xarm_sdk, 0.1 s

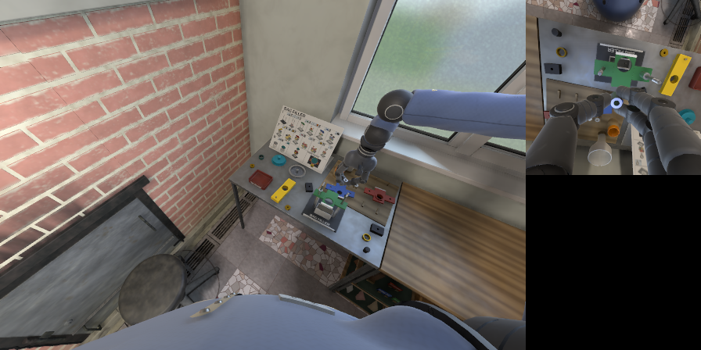R 635 -354 1038, 3 3 -100, 43 90 4, 4, tips 0 -14 176, 15 13 178, -15 11 177. Base. Head 2 50. Camera 133 -6 1670, 64 3 -77, 4 -100 -1
arm.set_servo_cartesian([634.9, -353.6, 1038.2, 177.6, 0.7, 154.2])
arm.set_gripper_position(21)
arm.move_thumb(0.0, -13.9, 176.3)
arm.move_index(15.2, 13.4, 178.1)
arm.move_middle(-15.2, 11.5, 177.5)
base.move(0.0, 0.0, 0.0)
head.move(2.0, 50.0)

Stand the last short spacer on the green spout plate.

arm.set_servo_cartesian([602.9, -362.8, 1063.9, 177.4, 0.0, 154.7])
arm.set_gripper_position(0)
arm.move_thumb(0.0, -5.9, 173.3)
arm.move_index(15.2, 5.5, 175.1)
arm.move_middle(-15.2, 5.8, 175.0)
